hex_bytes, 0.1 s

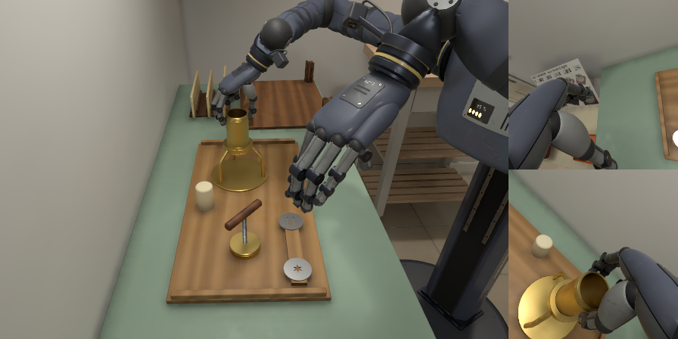R -50 431 832, -1 100 0, -97 0 -23, 56, tips 11 11 124, 23 83 126, 5 80 125, -10 42 56, -23 41 51. L 97 281 375, 0 100 0, 86 0 51, 96, tips 15 12 123, 21 -106 124, 4 -106 125, -13 -107 122, -28 -104 102. Base. Camera 622, -1 58 81, 100 1 0

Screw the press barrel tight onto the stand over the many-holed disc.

8148027FA80080079B5478137EE8008008008008008138007F77FC8268047FA813800800800800800800000800800800800800800800800800800800800800800800800800800
